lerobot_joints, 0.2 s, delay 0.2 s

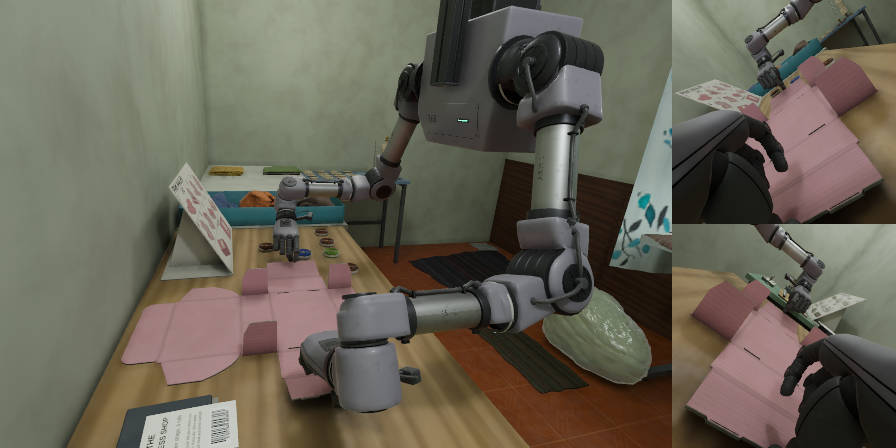R joints 0 24 92 81 -84 -84, 389 -242 812, 5 34 -94, 11 93 35, 28, tips 14 14 111, 23 70 109, 5 44 74, -11 40 66, -27 38 60. L joints 6 23 86 80 -90 -88, 407 246 812, 2 -35 -94, -5 94 -35, 28, tips 15 -14 110, 23 -71 110, 5 -44 75, -11 -40 66, -27 -38 60. Torso joints 678. Base. Camera 564 726 1256, -29 -91 -31, -96 29 6
{"right_j1.pos": 0.1, "right_j2.pos": 24.5, "right_j3.pos": 92.3, "right_j4.pos": 81.2, "right_j5.pos": -84.4, "right_j6.pos": -84.3, "right_grip.pos": 29, "right_thumb_x.pos": 14.0, "right_thumb_y.pos": 13.8, "right_thumb_z.pos": 111.0, "right_index_x.pos": 23.0, "right_index_y.pos": 70.4, "right_index_z.pos": 109.4, "right_middle_x.pos": 5.0, "right_middle_y.pos": 43.7, "right_middle_z.pos": 74.5, "right_ring_x.pos": -11.3, "right_ring_y.pos": 39.9, "right_ring_z.pos": 66.3, "right_little_x.pos": -27.0, "right_little_y.pos": 37.7, "right_little_z.pos": 59.8, "left_j1.pos": 6.1, "left_j2.pos": 22.9, "left_j3.pos": 85.6, "left_j4.pos": 80.1, "left_j5.pos": -90.0, "left_j6.pos": -87.8, "left_grip.pos": 29, "left_thumb_x.pos": 14.5, "left_thumb_y.pos": -14.5, "left_thumb_z.pos": 110.2, "left_index_x.pos": 23.1, "left_index_y.pos": -70.7, "left_index_z.pos": 110.0, "left_middle_x.pos": 5.0, "left_middle_y.pos": -43.6, "left_middle_z.pos": 74.5, "left_ring_x.pos": -11.3, "left_ring_y.pos": -40.3, "left_ring_z.pos": 65.6, "left_little_x.pos": -27.1, "left_little_y.pos": -37.7, "left_little_z.pos": 59.8, "t1.pos": 677.6, "forward.pos": 0.0, "left.pos": 0.0, "turn_left.pos": 0.0}

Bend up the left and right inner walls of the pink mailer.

{"right_j1.pos": -1.2, "right_j2.pos": 22.3, "right_j3.pos": 100.0, "right_j4.pos": 81.7, "right_j5.pos": -84.5, "right_j6.pos": -77.8, "right_grip.pos": 12, "right_thumb_x.pos": 16.2, "right_thumb_y.pos": 30.2, "right_thumb_z.pos": 104.2, "right_index_x.pos": 22.8, "right_index_y.pos": 70.5, "right_index_z.pos": 109.5, "right_middle_x.pos": 5.0, "right_middle_y.pos": 43.7, "right_middle_z.pos": 74.6, "right_ring_x.pos": -11.3, "right_ring_y.pos": 39.9, "right_ring_z.pos": 66.3, "right_little_x.pos": -27.1, "right_little_y.pos": 37.7, "right_little_z.pos": 59.9, "left_j1.pos": 4.1, "left_j2.pos": 21.0, "left_j3.pos": 94.1, "left_j4.pos": 81.7, "left_j5.pos": -90.2, "left_j6.pos": -81.0, "left_grip.pos": 13, "left_thumb_x.pos": 16.6, "left_thumb_y.pos": -29.1, "left_thumb_z.pos": 105.6, "left_index_x.pos": 23.0, "left_index_y.pos": -70.8, "left_index_z.pos": 110.1, "left_middle_x.pos": 5.0, "left_middle_y.pos": -43.6, "left_middle_z.pos": 74.7, "left_ring_x.pos": -11.3, "left_ring_y.pos": -40.4, "left_ring_z.pos": 65.6, "left_little_x.pos": -26.8, "left_little_y.pos": -38.0, "left_little_z.pos": 59.6, "t1.pos": 676.9, "forward.pos": 0.0, "left.pos": 0.0, "turn_left.pos": 0.0}
